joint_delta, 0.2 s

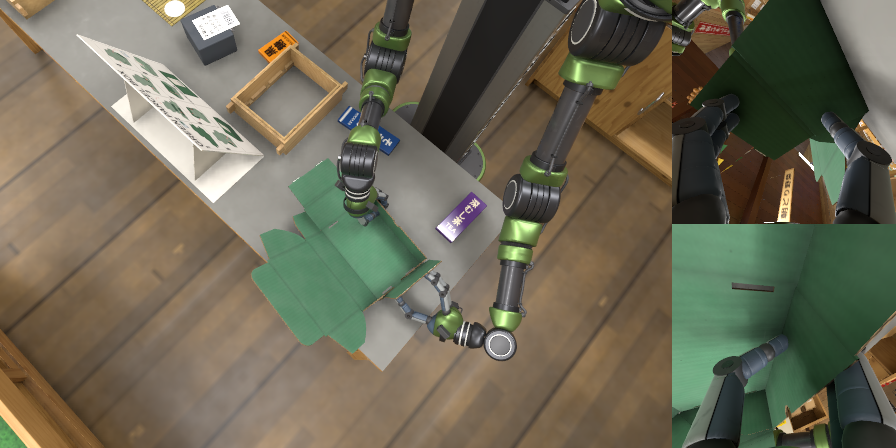R joints -28 14 97 9 -82 -150, 479 83 21, -34 32 -88, -94 -17 29, 0, tips 0 -3 141, 12 14 145, -12 9 143. L joints 32 31 47 69 -92 -151, 584 282 79, -5 -99 16, 68 -15 -72, 93, tips 0 52 147, 12 -57 148, -12 -59 148. Torso joints 567. Base. Camera 865 214 1167, -24 -16 -96, -68 74 5

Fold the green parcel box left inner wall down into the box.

R504503481519501489500t500524485i500479490m500483492 L498490531482495524486t500492500i500508500m500508500 B500500500
